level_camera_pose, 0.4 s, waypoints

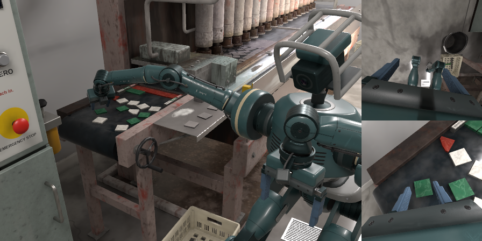R -381 596 1377, -27 79 55, 89 -1 46, 57. L 230 503 574, 0 100 0, -68 0 73, 110. Base. Camera 1433, -1 44 90, 100 2 0
R405649594473579555589499546057 L557626394500600500432500573110 B500500500

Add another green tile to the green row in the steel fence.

R404653596473579555589500545057 L558626394
